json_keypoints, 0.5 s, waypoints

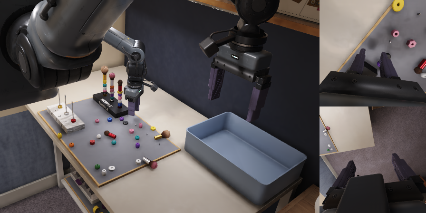R 344 -409 485, 0 0 -100, 0 -100 0, 94. L 573 261 60, 0 0 -100, -86 -50 0, 38. Base. Camera -151 -746 792, 57 66 -49, 78 -62 7
{"right": {"points": [344.3, -408.6, 605.2, 344.4, -351.6, 485.2, 344.4, -465.6, 485.2]}, "left": {"points": [573.4, 261.1, 179.5, 548.3, 246.8, 59.5, 598.1, 275.9, 59.5]}, "base": [0.0, 0.0, 0.000]}

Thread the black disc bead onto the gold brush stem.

{"left": {"points": [523.1, 252.8, 175.4, 495.8, 242.9, 55.5, 550.1, 262.4, 55.3]}, "base": [0.0, 0.2, 0.000]}
